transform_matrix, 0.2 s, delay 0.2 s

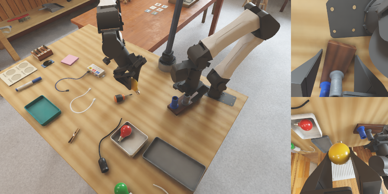R 351 23 181, -1 56 -83, -100 0 1, 44. L 127 217 28, -1 0 -100, 27 96 -1, 75. Camera 733 351 696, -53 -37 -77, -54 84 -3
right matrix: -0.007 -1.000 -0.011 0.351 -0.826 0.000 0.564 0.023 -0.564 0.013 -0.826 0.181; gripper: 0.044
left matrix: -0.962 0.272 -0.014 0.127 0.272 0.962 -0.003 0.217 0.012 -0.007 -1.000 0.028; gripper: 0.075

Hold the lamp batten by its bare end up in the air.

right matrix: -0.008 -1.000 -0.011 0.351 -0.826 0.000 0.564 0.023 -0.564 0.014 -0.826 0.182; gripper: 0.040
left matrix: -0.960 0.279 -0.017 0.128 0.279 0.960 -0.006 0.217 0.015 -0.010 -1.000 0.015
